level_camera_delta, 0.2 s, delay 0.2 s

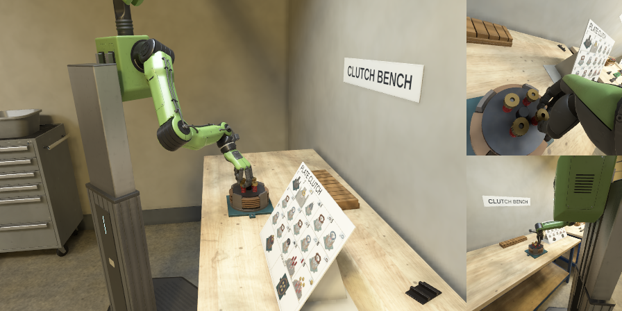R 13 535 1246, -1 100 2, 67 2 -75, 15, tips 11 32 123, 25 63 125, 5 61 124, -10 43 56. Base. Camera 646, -2 32 95, 100 5 0

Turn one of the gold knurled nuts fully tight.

R501500500499509500485t512534483i495482492m500485493r500499501 B500500500
